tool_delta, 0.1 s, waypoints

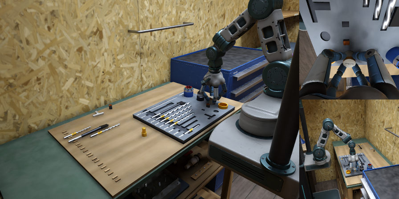R 329 501 1090, 7 99 14, 3 -14 99, 31, tips 0 -25 157, 26 0 157, 0 25 157, -24 0 157. Base. Camera 567, -1 42 91, 100 3 0

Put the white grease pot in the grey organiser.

R503499504497489499485t500514494i478500489m500479489r522500489 B500500500
